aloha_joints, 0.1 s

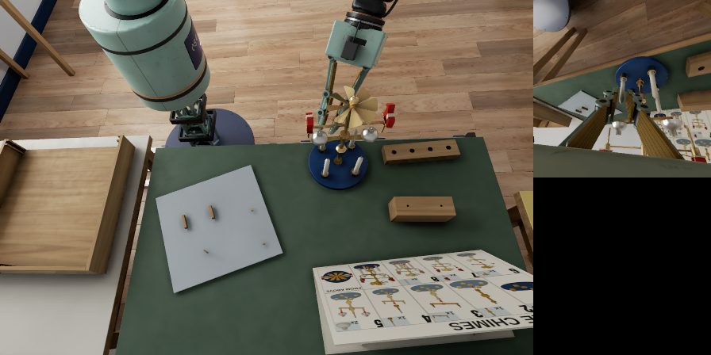R joints 12 52 122 -69 42 -9, 555 -328 914, -28 -57 -77, 89 -45 1, 20. Torso joints 239. Camera 466 -801 1602, -10 41 -91, 99 3 -10
[0.213, 0.899, 2.127, -1.198, 0.729, -0.155, 0.12, 0.239]

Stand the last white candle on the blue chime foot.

[0.167, 0.855, 2.129, -1.103, 0.754, -0.210, 0.16, 0.239]
